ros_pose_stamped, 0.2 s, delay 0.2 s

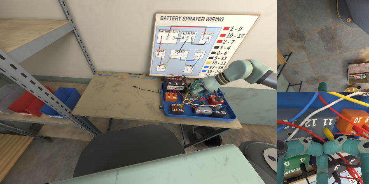R 403 -405 86, 27 41 -87, 50 71 48, 2, tips 0 -8 130, 9 4 132, -8 4 132. L 220 383 326, 0 0 -100, 0 -100 0, 142, tips 0 82 147, 71 -41 147, -71 -41 147. Base. Head -10 50. Camera 99 -14 531, 63 -11 -77, -17 -99 0
right_pose: {position: {x: 0.4032, y: -0.4053, z: 0.0858}, orientation: {x: 0.291, y: 0.923, z: 0.241, w: 0.069}}
right_gripper: {position: 0.0016}
right_thumb: {thumb_x: 0.0000, thumb_y: -0.0079, thumb_z: 0.1305}
right_index: {index_x: 0.0086, index_y: 0.0035, index_z: 0.1321}
right_middle: {middle_x: -0.0085, middle_y: 0.0037, middle_z: 0.1322}
left_pose: {position: {x: 0.2197, y: 0.3826, z: 0.3260}, orientation: {x: -1.000, y: 0.000, z: 0.001, w: 0.000}}
left_gripper: {position: 0.1421}
left_thumb: {thumb_x: 0.0000, thumb_y: 0.0820, thumb_z: 0.1466}
left_index: {index_x: 0.0711, index_y: -0.0410, index_z: 0.1465}
left_middle: {middle_x: -0.0711, middle_y: -0.0410, middle_z: 0.1465}
base: {forward: 0.0000, left: 0.0000, turn_left: 0.000}
head: {pan: -0.173, tilt: 0.874}

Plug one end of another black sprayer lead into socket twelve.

right_pose: {position: {x: 0.4038, y: -0.4064, z: 0.0755}, orientation: {x: 0.291, y: 0.922, z: 0.246, w: 0.068}}
right_gripper: {position: 0.0000}
right_thumb: {thumb_x: 0.0000, thumb_y: -0.0049, thumb_z: 0.1295}
right_index: {index_x: 0.0007, index_y: 0.0007, index_z: 0.1268}
right_middle: {middle_x: -0.0005, middle_y: 0.0010, middle_z: 0.1270}
left_pose: {position: {x: 0.2196, y: 0.3826, z: 0.3260}, orientation: {x: -1.000, y: 0.000, z: 0.001, w: 0.000}}
base: {forward: 0.0001, left: -0.0001, turn_left: 0.000}
